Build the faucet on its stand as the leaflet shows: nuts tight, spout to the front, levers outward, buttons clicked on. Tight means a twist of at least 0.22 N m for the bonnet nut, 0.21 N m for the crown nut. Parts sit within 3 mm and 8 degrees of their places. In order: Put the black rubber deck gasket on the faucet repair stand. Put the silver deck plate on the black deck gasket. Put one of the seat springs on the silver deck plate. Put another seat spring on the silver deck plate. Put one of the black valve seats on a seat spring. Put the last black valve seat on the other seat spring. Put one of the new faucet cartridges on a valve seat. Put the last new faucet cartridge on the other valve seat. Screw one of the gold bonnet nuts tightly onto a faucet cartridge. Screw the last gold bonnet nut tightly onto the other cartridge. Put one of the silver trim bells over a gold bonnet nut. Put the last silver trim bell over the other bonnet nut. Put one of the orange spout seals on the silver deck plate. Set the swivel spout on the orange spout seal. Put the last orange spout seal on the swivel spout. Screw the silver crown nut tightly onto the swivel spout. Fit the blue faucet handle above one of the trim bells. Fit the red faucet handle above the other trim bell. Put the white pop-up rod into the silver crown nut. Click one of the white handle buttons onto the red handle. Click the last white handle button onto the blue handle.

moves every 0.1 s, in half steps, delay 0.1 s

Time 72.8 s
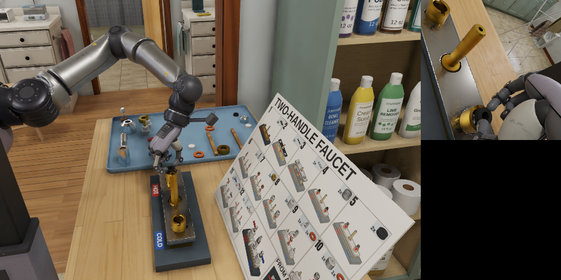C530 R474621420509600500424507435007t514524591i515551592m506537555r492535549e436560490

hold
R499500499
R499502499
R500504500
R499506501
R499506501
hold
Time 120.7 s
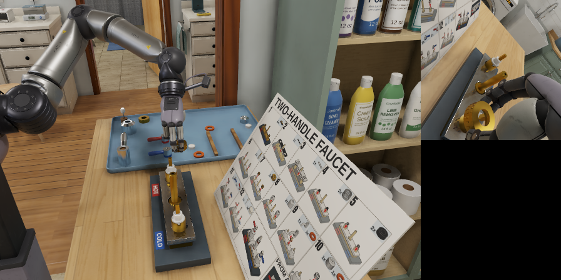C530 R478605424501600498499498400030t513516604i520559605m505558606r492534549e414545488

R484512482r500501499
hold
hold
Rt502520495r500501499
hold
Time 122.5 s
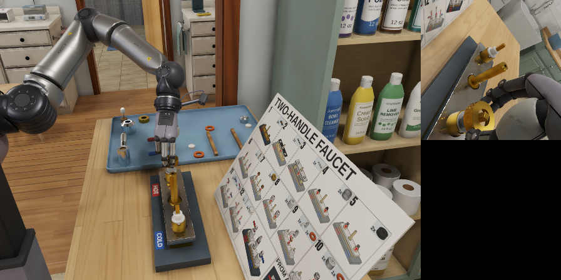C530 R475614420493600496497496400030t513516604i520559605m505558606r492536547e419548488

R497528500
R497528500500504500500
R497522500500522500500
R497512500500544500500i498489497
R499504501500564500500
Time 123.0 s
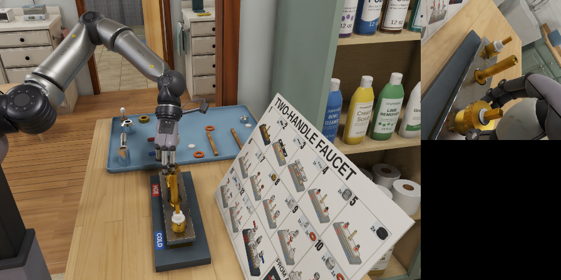C530 R475619420493600496489495401030t513516604i520560605m505559606r492536547e422551488

R499502501500578500500
R499502501500588500500
R499500501500590500500
R497500503500588500500
R497500503500578500500
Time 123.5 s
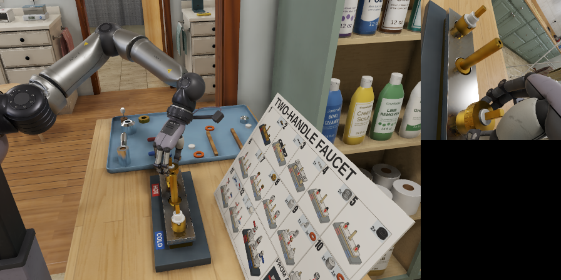C530 R475619420492600500439495421030t512516604i520559605m505559606r492536547e433558484

R497500503500556500500
hold
hold
hold
hold
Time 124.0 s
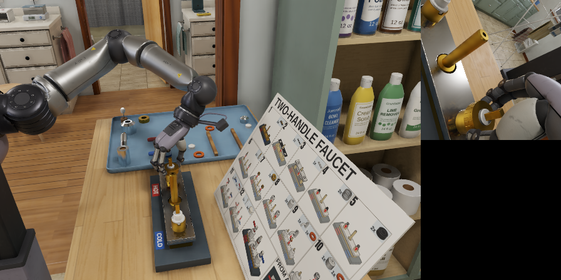C530 R475619420492600502422495438030t513516604i520559605m505559606r492536547e438561481

hold
Rt501510498i499494499m500494498
R496502498500502497500t499500500i500499500m500499500
R495502494499502496500t500499500i500502500m500502500
R493502490497500494500t500498500i500503500m500503500
R492502483497500494500t500497500i500504500m500504500
R488500475496500493500t501494500i500508500m500510500r500499502
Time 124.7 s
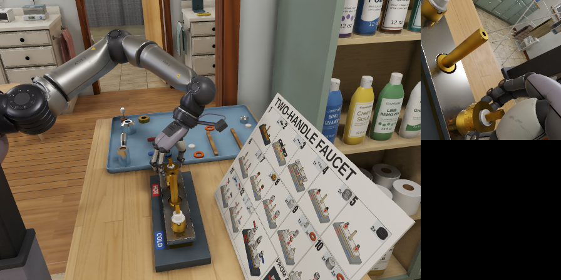C530 R474619419494600502422497438036t512512604i520562605m506561606r492536547e438561481

R482500471498500491500t501490500i500511500m500512500r500499504
R476500468498500491500t502492500r500499504
R469500472t501495500m500505499r500499505
R463500477499500496500t501500500r500499504
R460500483t500504500r500499504
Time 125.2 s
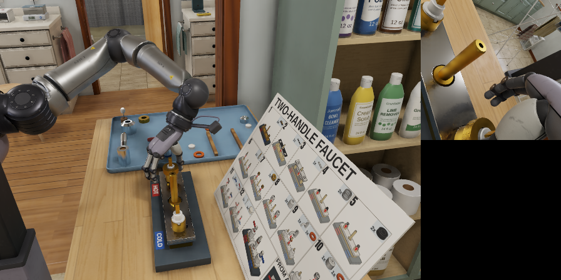C530 R472620414499600501422500438065t514496604i520573605m506573605r492534552e437560482

R458498490499500499500t497508500
R462498500t492511501
R467498511t490511501
R479498524t486511501
R491500535t483508500
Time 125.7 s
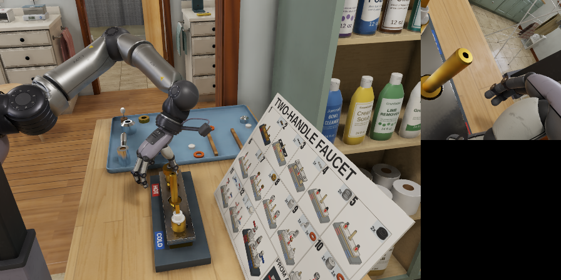C530 R466619412501600500421501439057t528504604i520573605m506574605r492534555e435559483

R507502540t480502500
R521504538t480493500
R532506533t479485500
R539506522t485478500
R536506507t494475500
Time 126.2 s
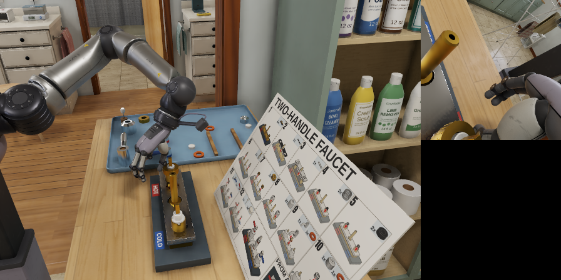C530 R467619418501600500421501438042t501519602i520573605m506574605r492534555e433559485

R527502494t503481499
R509498483t508493500
R497498479t511503502
R488498475t510507502
R481500476t508508502
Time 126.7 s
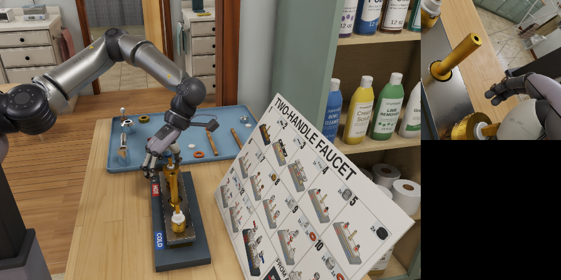C530 R472620416500600500422500438064t506497603i520573605m506574605r492534555e436560483

R471498475t508511501
R464498476t507514501
R460498483t502517501
R459498497t496519500
R468498513t492517500
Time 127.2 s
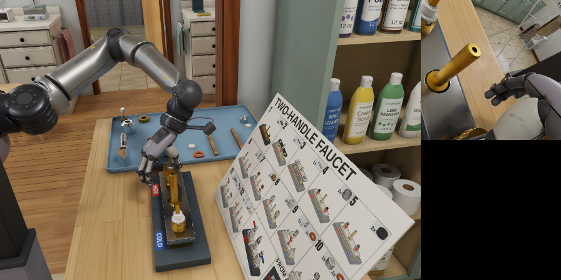C530 R469620412500600500421500438060t526500604i520573605m506574605r492534555e436560483

R482500527t489511500
R500502533t489502500
R514504533t487496501
R524504529t486490501
R530504527t488483501
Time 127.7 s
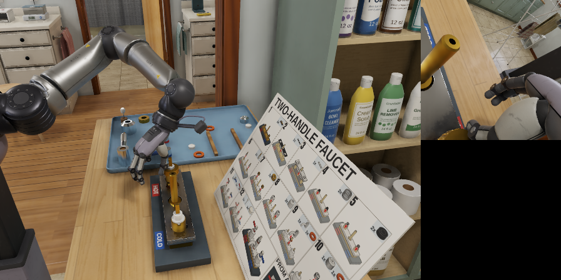C530 R466619416500600500421500439035t512526602i520573605m506574605r492534555e433559485

R534504520t492477501
R535506509t499473501
R529504493t504477500
R514500482t509486500
R498498477t508498501
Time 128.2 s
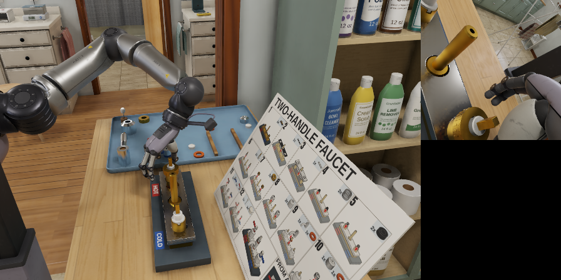C530 R472620417500600500422500438063t505497603i520573605m506574605r492534555e435560483

R487498477t507506502
R480498478t505510502
R471498477t504512501
R464498478t503515501
R458498484t500518501
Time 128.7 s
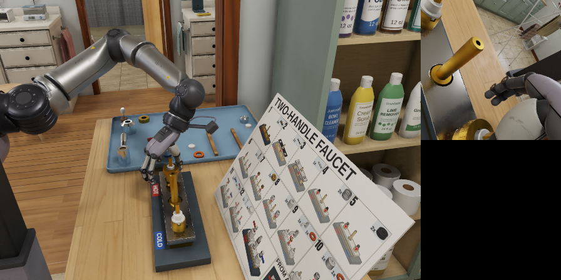C530 R471620414501600500422500438067t520494604i520573605m506574605r492534555e436560483

R459498497t494520500
R467498511t489519500
R482500527t485513499
R501502534t486503500
R517504533t488496500
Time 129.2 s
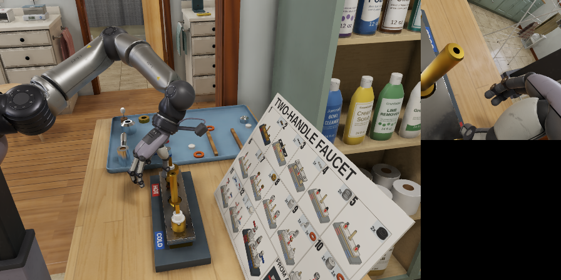C530 R465620413500600500421500439041t517520603i520573605m506574605r492534555e434559484

R526504528t490490501
R530504524t494484501
R535504517t499479502
R531504507t503478502
R526502498t507482501
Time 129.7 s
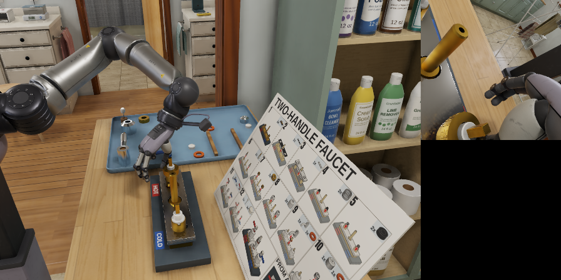C530 R469620418500600500422500438049t500511603i520573605m506574605r492534555e434560485

Rt511489501
R502496496t510494500
Rt506504501
Rt502507501
Rt500507501
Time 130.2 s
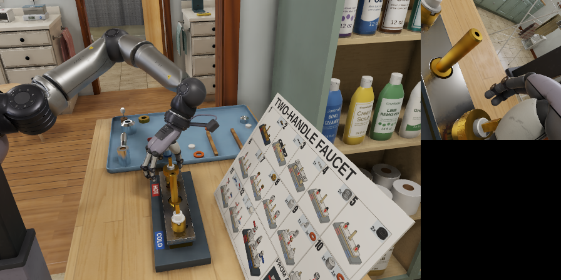C530 R472620418500600500422500438062t513499604i520573605m506574605r492534555e435561484

Rt500506500
Rt500506500
R497500497t500507500
R499500493500498500500t500507500
R496498484t500508500
R493498477500496500500t501508500
R484498471500496500500t502509500
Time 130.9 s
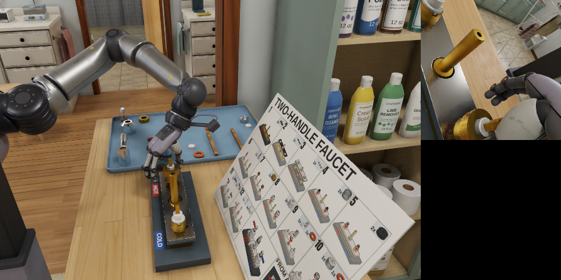C530 R472620417500600500422500437059t511501604i520573605m506574605r492534555e436561483

R476498468500494500500t502511500
R467498470t501513500
R460498477499494501500t498515500e493490501
R461498490t492516500
R466498504500492500500t489514500
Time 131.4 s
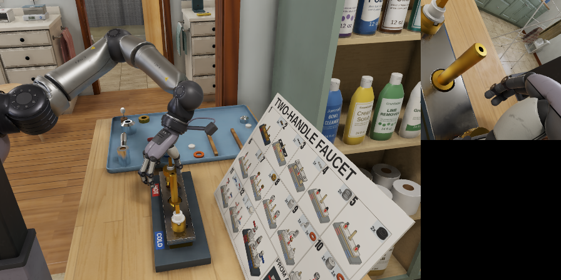C530 R470620412501600500424500435057t524503604i520573605m506574605r492534555e435559483

R475500517t486510500
R489500526500492500500t487502500
R504502529500492500500t489496500
R516502529500492500500t492491500
R524502529500492500500t495487500
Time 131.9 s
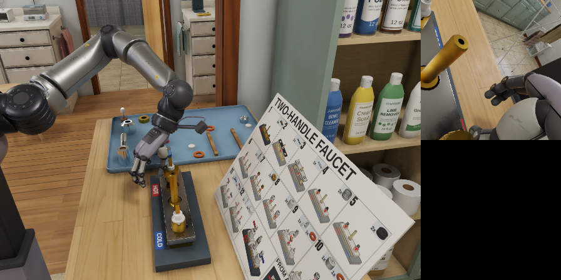C530 R466620414500600500427500432040t509521603i520573605m506574605r492534555e432558485

R530502527500492500500t499483501
R533502519t503480501
R532502509500494500500t507482501
R526500496t511488500
R516498488500496500500t510494500
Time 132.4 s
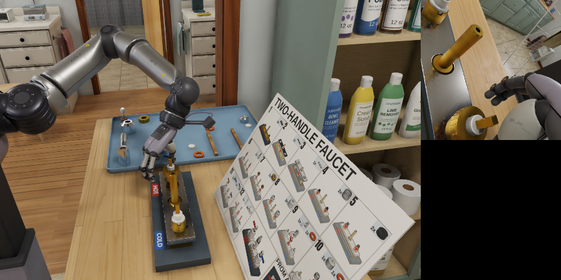C530 R471621418500600500430500429060t506501604i520573605m506574605r492534555e433559485

R507498480500496500500t505502501
R500498476500496500500t502506501
R494498473500494500500t500507501
R487498471t500507500
R477498472499494499500t500509500
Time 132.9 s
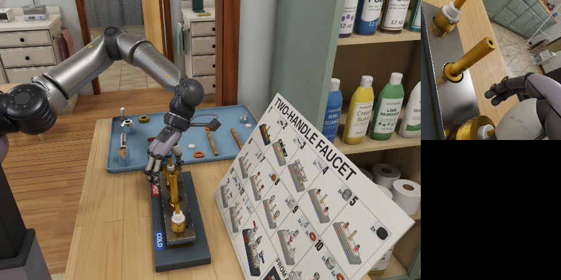C530 R473621415500600500432500427063t513498604i520573605m506574605r492534555e435559483

R470498473t499511500
R464498478500496500500t496513500
R462498488500496500500t491513500
R466498501500494500500t490511500
R470500514
